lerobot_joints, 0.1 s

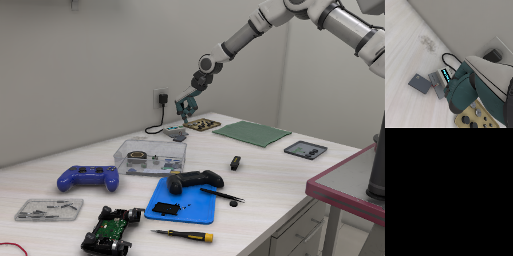R joints 3 54 18 82 -12 19 -11, 991 43 63, -13 -6 -99, 89 43 -14, 0, tips 22 45 80, 17 49 125, 6 44 75, -10 40 66. Camera 69 891 427, 69 -66 -30, -68 -73 4
{"j1.pos": 2.6, "j2.pos": 53.5, "j3.pos": 17.5, "j4.pos": 81.6, "j5.pos": -11.6, "j6.pos": 19.3, "j7.pos": -11.1, "grip.pos": 0, "thumb_x.pos": 22.4, "thumb_y.pos": 45.2, "thumb_z.pos": 80.5, "index_x.pos": 17.2, "index_y.pos": 48.6, "index_z.pos": 124.8, "middle_x.pos": 5.9, "middle_y.pos": 43.8, "middle_z.pos": 75.2, "ring_x.pos": -10.0, "ring_y.pos": 40.3, "ring_z.pos": 66.5}

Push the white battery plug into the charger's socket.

{"j1.pos": 1.2, "j2.pos": 54.7, "j3.pos": 16.7, "j4.pos": 80.3, "j5.pos": -11.7, "j6.pos": 19.1, "j7.pos": -10.3, "grip.pos": 0, "thumb_x.pos": 21.5, "thumb_y.pos": 44.3, "thumb_z.pos": 80.2, "index_x.pos": 16.9, "index_y.pos": 47.5, "index_z.pos": 125.1, "middle_x.pos": 5.9, "middle_y.pos": 43.7, "middle_z.pos": 74.7, "ring_x.pos": -9.9, "ring_y.pos": 40.3, "ring_z.pos": 66.2}
